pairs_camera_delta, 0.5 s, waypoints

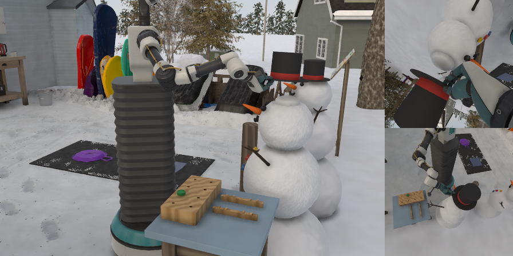R 368 -227 1693, 78 -34 53, 14 91 39, 0, tips 15 39 124, 23 52 126, 6 52 125, -10 43 56, -22 42 51. Base. Camera 1451, 0 -96 -28

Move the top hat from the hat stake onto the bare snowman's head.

position x=+6 y=+2 z=+1 rotation rx=+0.1 ry=+0.0 rz=+0.0 thumb thumb_x=+3 thumb_y=+32 thumb_z=-16 index index_x=-3 index_y=-13 index_z=-5 middle middle_x=-1 middle_y=-13 middle_z=-8 ring ring_x=+0 ring_y=-1 ring_z=+0 little little_x=+1 little_y=-1 little_z=+0 | base forward=+1 left=+0 turn_left=+0.1
